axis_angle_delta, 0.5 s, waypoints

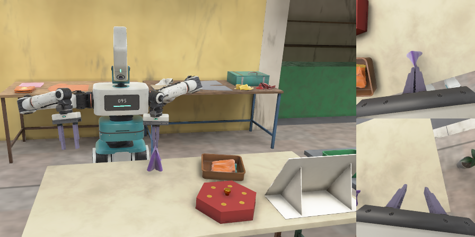R 466 -274 981, 25 8 -97, -33 -93 -16, 59. L 464 148 964, 0 0 -100, -18 -98 0, 2. Base. Camera 2008 -117 1606, -93 23 -30, 23 97 4

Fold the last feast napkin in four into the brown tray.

right position: -0.1 0.0 0.1; rotation: 0.50 -0.03 -0.87 0.7
left position: -0.6 6.3 0.0; rotation: 0.05 0.03 -1.00 2.4; gripper: 0.0
